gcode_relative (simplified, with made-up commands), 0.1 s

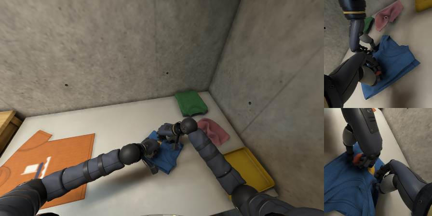R 459 -13 27, 1 1 -100, 45 89 2, 14, tips 15 31 124, 21 60 125, 4 61 125, -12 56 122, -27 58 109. L 383 42 25, 1 -1 -100, -80 60 -2, 13, tips 16 -32 124, 21 -59 125, 4 -62 125, -12 -56 122, -28 -58 110. Base. Head 0 49. Camera 128 -1 677, 66 0 -75, 0 -100 0

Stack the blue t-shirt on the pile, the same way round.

T1 G91 G1 X-2.0 Y3.4 Z0.0 A0.1 B0.1 C-3.6 S13.9
T2 G91 G1 X0.6 Y7.0 Z0.3 A0.1 B-0.3 C-3.6 S13.9
